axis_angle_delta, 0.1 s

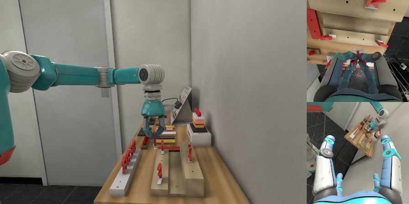R 447 -91 313, -22 88 -43, 98 19 -11, 126, tips 0 -73 123, 72 0 123, 0 72 123, -72 0 123. L 393 453 142, 0 -1 -100, 88 -47 0, 9, tips 0 12 121, 12 0 121, 0 -10 121, -10 0 121. Camera 543 -60 340, -27 95 -14, 96 27 -5

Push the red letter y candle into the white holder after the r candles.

right position: 0.0 0.0 0.0
left position: -2.1 -4.5 1.1; rotation: -0.11 -0.01 -0.99 2.5; gripper: 0.0; thumb: 0.0 -1.2 -0.7; index: -1.8 0.0 -1.1; middle: 0.0 1.8 -1.2; ring: 1.8 0.0 -1.2
